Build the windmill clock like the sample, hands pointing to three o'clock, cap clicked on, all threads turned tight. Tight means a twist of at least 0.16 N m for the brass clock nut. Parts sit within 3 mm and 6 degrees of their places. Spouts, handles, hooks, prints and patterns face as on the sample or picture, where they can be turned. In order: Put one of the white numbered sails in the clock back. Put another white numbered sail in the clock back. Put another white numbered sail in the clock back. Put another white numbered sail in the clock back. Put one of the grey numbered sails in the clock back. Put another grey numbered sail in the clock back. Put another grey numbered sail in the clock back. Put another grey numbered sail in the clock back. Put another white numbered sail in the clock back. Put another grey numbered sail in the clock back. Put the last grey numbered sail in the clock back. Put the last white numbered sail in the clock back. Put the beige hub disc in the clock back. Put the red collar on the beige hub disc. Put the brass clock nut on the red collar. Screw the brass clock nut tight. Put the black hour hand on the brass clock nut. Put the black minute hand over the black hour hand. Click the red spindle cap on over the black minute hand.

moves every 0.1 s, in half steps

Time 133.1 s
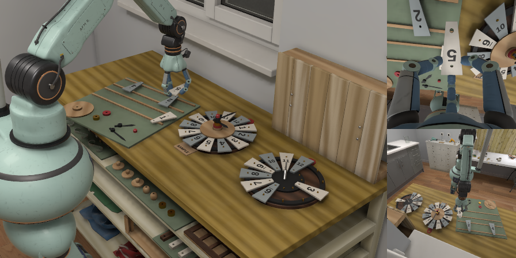C531 R482714671500600499545499411039t500473646i524514646m477513646e442595620

R558500410498494500500
R560502410498494500500
R559500412498492500500i489491495m511493496
R558500410498492500500
R558500410498492500500
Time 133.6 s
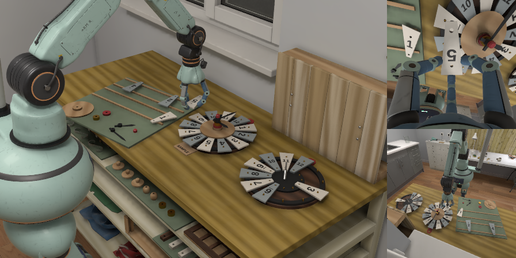C531 R498714646499600498551499414039t500473646i525514646m477513646e450591608

R558502408498492500500
R558500410498492500500
R558500410498492500500
R558500410500492500500
R558502410500492500500
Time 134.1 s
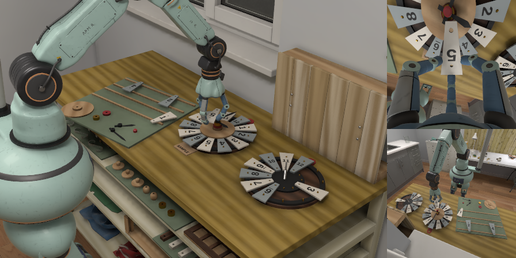C531 R512714624499600498557499418039t500473646i525513646m477513646e458591595

R558502410498492500500
R558500410498494500500
R560500410498494500500
R560500410498492498500
R558502408498492500500
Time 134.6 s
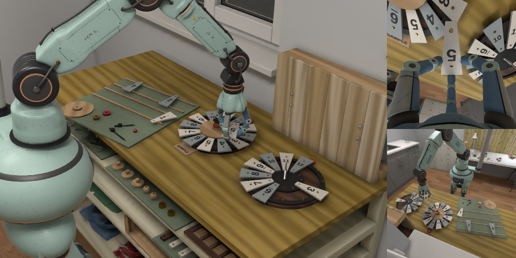C531 R529714596499600497563498422039t500473646i525513646m477513646e466595583

R558500410498492500500
R558502410498492500500
R558500410498492498500
R558500410498492500500
R558500410500492500500
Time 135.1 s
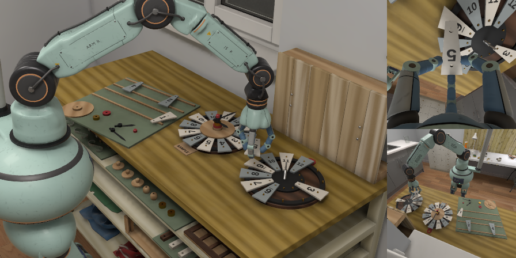C531 R545714571499600496569498427039t500473646i525513646m477513646e474603570

R558502410500492500500
R558504410498492500500
R555514414498494500500
R551530420498494498500
R536558443498494498500
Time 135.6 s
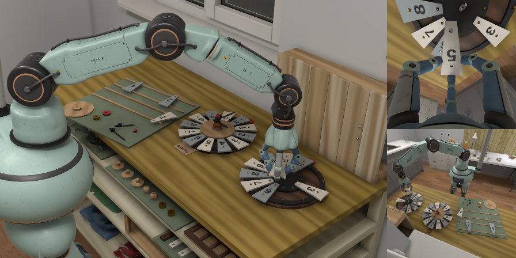C531 R560718548498600496574498432039t500473646i525513646m477513646e482620557

R521578469
R508568488
R502544498
R500520500
hold
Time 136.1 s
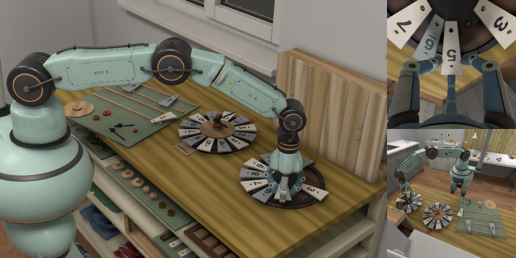C531 R563732543499600495575498433039t500473646i525513646m477513646e485633555

R500500502
Ri488492495m510493496
hold
hold
R500510498
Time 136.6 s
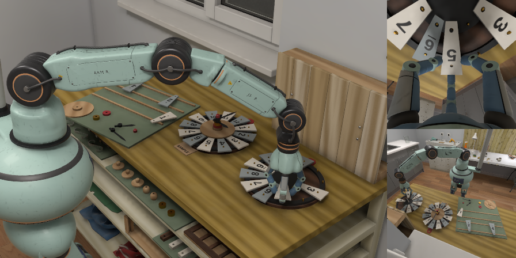C531 R563732543499600495574497433039t500472646i525514646m477513646e485633555

R502520498500502500500
R502520498
R502514500
R500508500
R500504500
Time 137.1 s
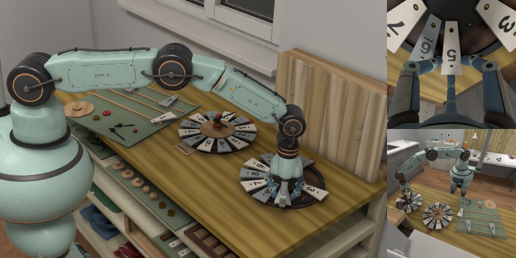C531 R563736543499600495574497433039t500472646i525514646m477513646e486637554

R500502500
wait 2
Rt500508497i491494496m507495497
Rt500503499i497498499m503498499
Rt500499500i501500500m499501500
Rt500497500i503501500m497502500
Rt500496500i503502500m497502500
hold
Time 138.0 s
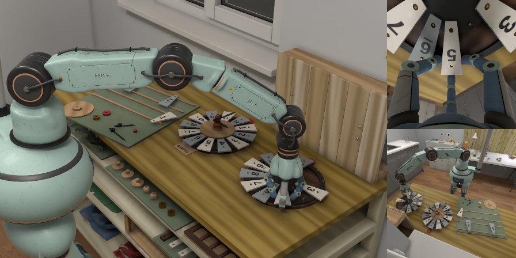C531 R563737543499600495574497433045t500470646i527515646m474515646e486637554

Ri501500500
hold
R500498500t500499500
R500484500
R500466500m499501500
R496436506i500501500
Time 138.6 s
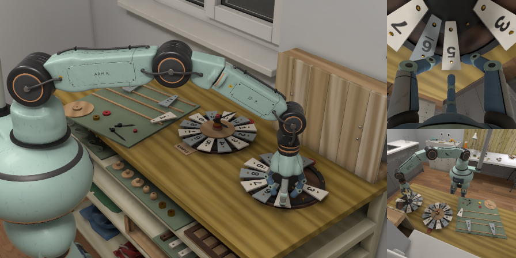C531 R563733543499600495574497433048t500467646i528515646m473515646e485634555

R489416516500502502500
R472422541500504502500m499501500
R453446564502504500500t500499500
R443470582502506500500
R436488590500508500500
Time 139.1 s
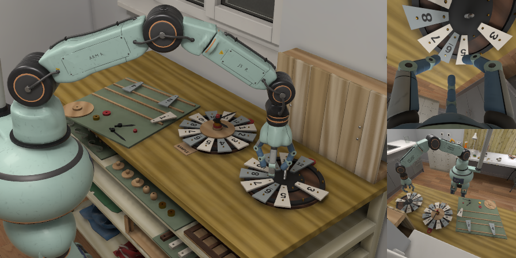C531 R554716556499600496571498430050t500467646i528516646m471517646e479611562

R436498592500506502500
R436496592502506502500
R436496592502506500500
R436498592502506500500
R436498590500506500500
